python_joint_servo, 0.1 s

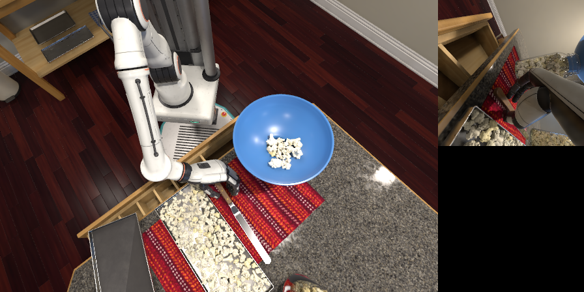R joints -12 13 122 -99 -67 27, 500 280 25, 44 37 -82, -64 76 0, 34, tips 21 40 177, 30 95 178, 6 95 178, -18 94 173, -39 97 155. Torso joints 499. Camera 632 338 868, -34 -10 -93, -12 99 -7
arm.servo_j([-0.217, 0.220, 2.122, -1.729, -1.163, 0.466])
arm.gripper.move(0.034)
arm.move_thumb(0.021, 0.040, 0.177)
arm.move_index(0.030, 0.095, 0.178)
arm.move_middle(0.006, 0.095, 0.178)
arm.move_ring(-0.018, 0.094, 0.173)
arm.move_little(-0.039, 0.097, 0.155)
torso.move(0.499)

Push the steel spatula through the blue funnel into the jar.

arm.servo_j([-0.218, 0.220, 2.123, -1.730, -1.161, 0.464])
arm.gripper.move(0.026)
arm.move_thumb(0.021, 0.044, 0.177)
arm.move_index(0.030, 0.091, 0.178)
arm.move_middle(0.006, 0.091, 0.178)
arm.move_ring(-0.018, 0.089, 0.173)
arm.move_little(-0.039, 0.092, 0.155)
